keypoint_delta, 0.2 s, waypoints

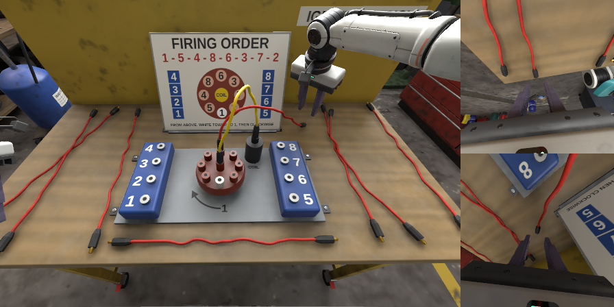R 261 389 523, 20 96 21, -71 0 71, 38. L -533 405 156, -2 77 -64, 100 0 -3, 38. Base. Head 0 50. Camera 488, 0 77 64, 100 0 0

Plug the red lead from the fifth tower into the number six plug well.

R500506500499499502499499502 L500500500 B500500500
